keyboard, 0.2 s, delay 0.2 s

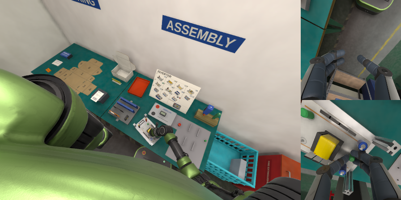R 37 978 191, 0 100 0, 99 0 -14, 3, tips 0 -11 146, 12 8 147, -12 10 146. L -556 866 249, 0 100 0, -14 0 -99, 29, tips 0 24 145, 12 -22 146, -12 -22 146. Base. Camera 1015, 0 87 49, 100 0 0

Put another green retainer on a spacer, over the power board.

R> z7 thumb 0 -3 0 index 0 3 0 middle 0 3 0
